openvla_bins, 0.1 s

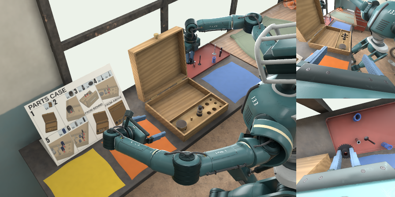R 232 -221 1678, 6 72 69, 75 -49 44, 25. L 18 112 1220, 72 -17 67, 65 51 -57, 110. Base. Camera 1907, -5 -72 -69

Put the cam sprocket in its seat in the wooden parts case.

137 133 118 128 128 128 33 128 128 128 128 128 128 255 128 128 128
